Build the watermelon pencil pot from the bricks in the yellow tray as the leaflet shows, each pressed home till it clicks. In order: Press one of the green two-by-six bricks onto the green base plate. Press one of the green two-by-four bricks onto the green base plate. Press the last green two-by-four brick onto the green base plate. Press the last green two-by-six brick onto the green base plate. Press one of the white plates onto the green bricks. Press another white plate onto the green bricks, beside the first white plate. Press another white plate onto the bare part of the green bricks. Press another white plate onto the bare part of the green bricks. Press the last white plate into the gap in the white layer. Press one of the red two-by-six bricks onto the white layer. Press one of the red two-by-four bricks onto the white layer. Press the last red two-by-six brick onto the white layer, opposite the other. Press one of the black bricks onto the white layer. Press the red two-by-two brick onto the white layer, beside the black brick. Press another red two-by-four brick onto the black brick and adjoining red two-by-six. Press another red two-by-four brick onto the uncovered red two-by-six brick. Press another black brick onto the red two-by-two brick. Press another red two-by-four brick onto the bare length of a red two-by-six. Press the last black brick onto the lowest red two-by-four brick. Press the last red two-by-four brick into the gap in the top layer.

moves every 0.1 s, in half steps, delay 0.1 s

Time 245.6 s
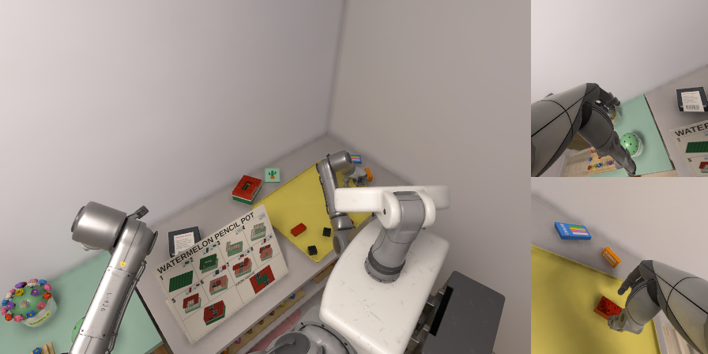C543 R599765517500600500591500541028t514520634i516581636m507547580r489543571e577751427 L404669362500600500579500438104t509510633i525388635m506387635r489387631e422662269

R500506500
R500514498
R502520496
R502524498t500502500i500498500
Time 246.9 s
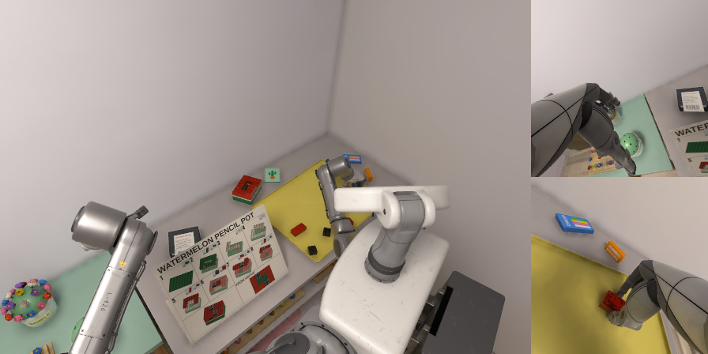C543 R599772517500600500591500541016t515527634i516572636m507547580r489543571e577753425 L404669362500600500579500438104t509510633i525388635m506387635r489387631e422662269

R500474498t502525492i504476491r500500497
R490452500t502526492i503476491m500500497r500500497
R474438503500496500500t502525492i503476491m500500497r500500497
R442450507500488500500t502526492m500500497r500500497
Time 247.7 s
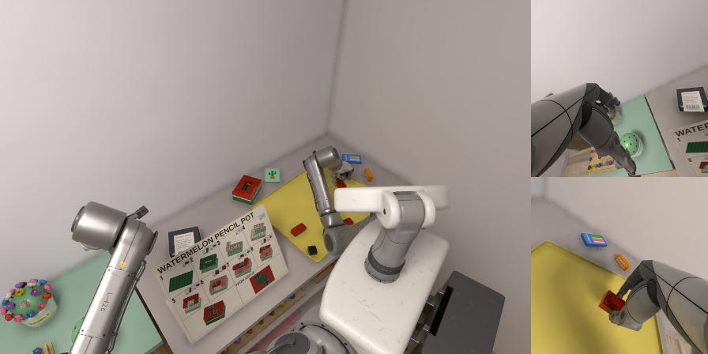C543 R581758519500600500586499551014t515528634i516570635m507547572r489544564e568749429 L404669362500600500579500438104t509510633i525388635m506387635r489387631e422662269

R400492509500480502500t502526492m500501497r500501498
R400492511500480502500t502526492
R398492511500480502500t502526492m500501499r500502499
R398492509500480502500t502526492
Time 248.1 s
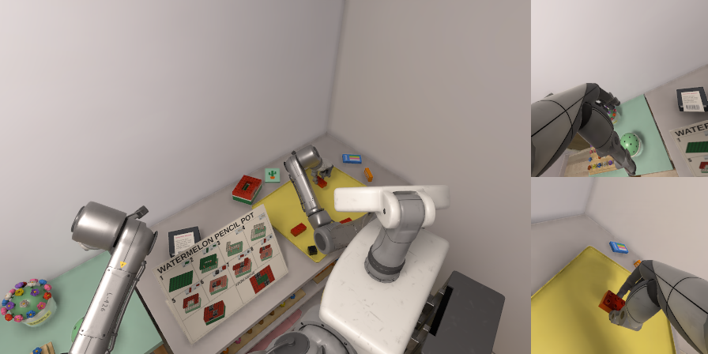C543 R558757521500600500577500564014t515528634i516570635m507548568r489545561e559745430 L404669362500600500579500438104t509510633i525388635m506387635r489387631e422662269

R400490509500480502500t502526492
R402490511502482500500t502526492m500501500
R400490511502480502500t502526492
R400492509500480502500t502526492
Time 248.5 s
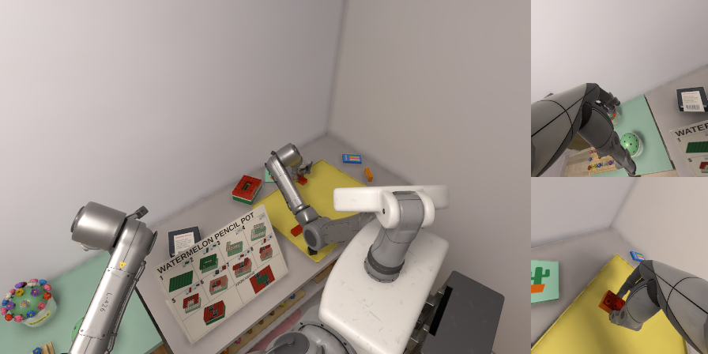C543 R535755524501600500567500574015t515528634i516570635m507548568r489547560e549740431 L404669362500600500579500438104t509510633i525388635m506387635r489387631e422662269

R400492509500480502500t502526492
R400492511500480502500t502526492
R400490511502480502500t502526492
R400490511502480502500t502526492
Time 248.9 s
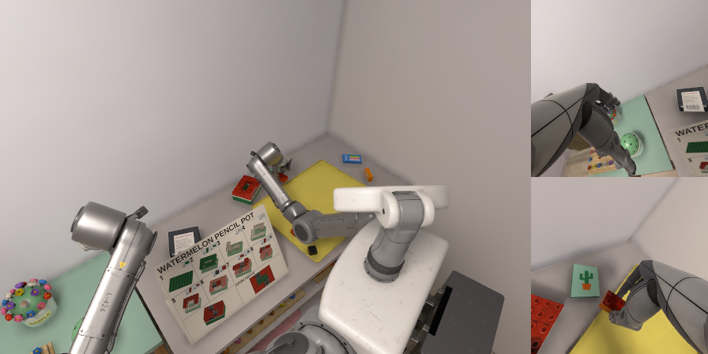C543 R512754526501600499555500584015t515528634i516570635m507549568r489547560e539733433 L403669362500600500579500438104t509510633i525388635m506387635r489387631e422662269

R404494510500482502500t502526492
R412502510500484502500t501526492
R426512510502484502500t501526492
R454518505t501526492
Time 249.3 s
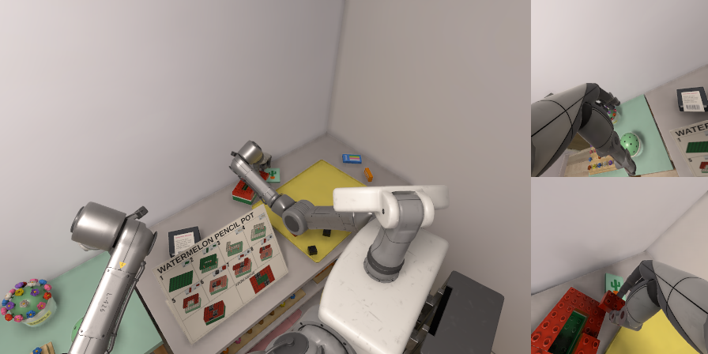C543 R491753529501600499543500590015t515528634i516570635m507549568r489547560e530723437 L403669362500600500579500438104t509510633i525388635m506387635r489387631e422662269

R482520502500496502500t501526492
R498514500500498502500t501526492
Rt501526492
Rt501526492
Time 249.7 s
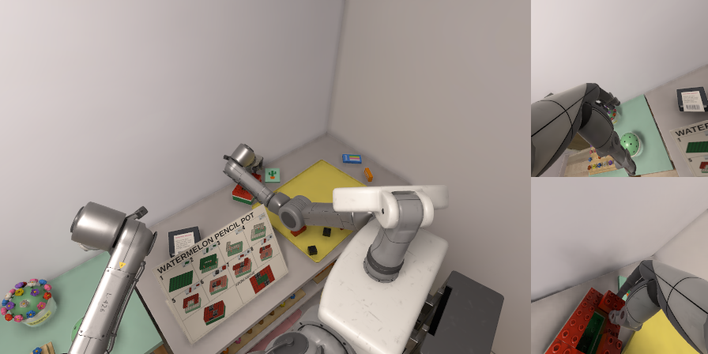C543 R484757530501600500539500592015t515528634i516570635m507549568r489547560e528720438 L403669362500600500579500438104t509510633i525388635m506387635r489387631e422662269

Rt501526492
Rt501526492
Rt501526492
Rt501526492
Rt501526492
Rt501526492
R504504502500498500500t501526492
R506508504t501526492
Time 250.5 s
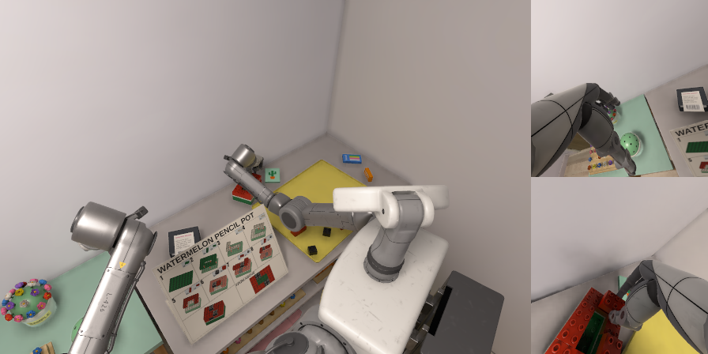C543 R484757530500600500538500592015t515528634i516570635m507549568r489547560e528720437 L403669362500600500579500438104t509510633i525388635m506387635r489387631e422662269

R506508502498498500500t501526492
R504504500t501526492
R502502500t501526492
R502502500t501526492
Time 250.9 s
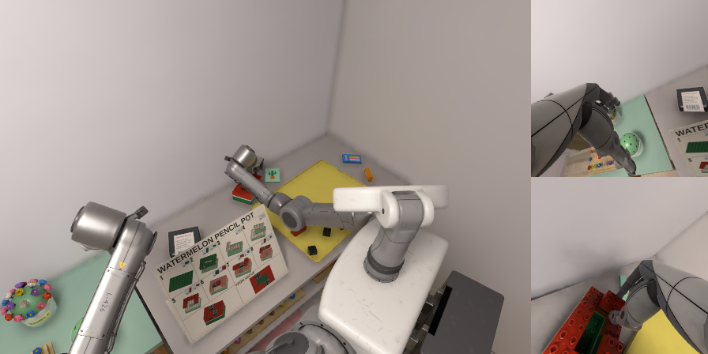C543 R484759530500600499537501593015t515528634i516570635m507549568r489547560e529720438 L403669362500600500579500438104t509510633i525388635m506387635r489387631e422662269

Rt501525492
Rt501525492
Rt501526492
Rt501526492
Rt501525492
Rt501525492
Rt501526492
Rt501526492
Rt501529490i505473489
R502506498t501531489i505471488
R502512498t502532489i506470488
